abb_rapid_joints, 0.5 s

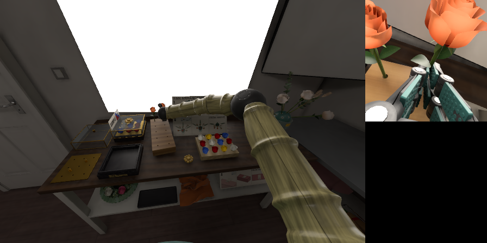R joints 106 -4 58 73 51 39 -90, 962 306 884, 77 31 -55, 37 -93 -1, 4. Torso joints 526. Base. Camera 138 14 1394, 82 13 -55, 16 -99 0
MoveAbsJ [106.3,-3.8,57.6,72.9,50.8,38.7,-89.8], vmax, fine, tool0;
g_MoveTo 3.9;
Set_torso [526.1];
Set_base [0.0,0.0,0.0];

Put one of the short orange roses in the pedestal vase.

MoveAbsJ [108.6,-3.6,57.9,73.3,54.1,38.6,-91.7], vmax, fine, tool0;
g_MoveTo 0.0;
